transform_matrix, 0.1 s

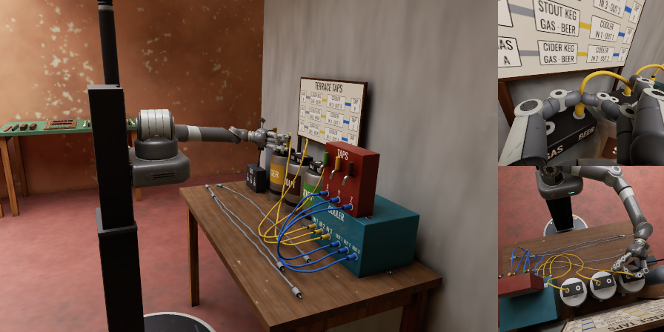R 761 275 324, 82 -57 -3, -57 -82 4, 0, tips 0 -12 160, 30 94 177, 0 9 160, -30 94 177. Base. Camera -150 -1258 696, 40 87 -28, 91 -41 2
matrix: 0.051 -0.567 0.822 0.761 0.016 -0.823 -0.568 0.275 0.999 0.042 -0.033 0.324; gripper: 0.000; thumb: 0.000 -0.012 0.160; index: 0.030 0.094 0.177; middle: 0.000 0.009 0.160; ring: -0.030 0.094 0.177
base: 0.000 0.000 0.000

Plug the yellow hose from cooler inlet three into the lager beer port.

matrix: 0.059 -0.567 0.822 0.760 0.017 -0.823 -0.568 0.275 0.998 0.048 -0.039 0.306; thumb: 0.000 0.008 0.145; middle: 0.000 -0.018 0.140
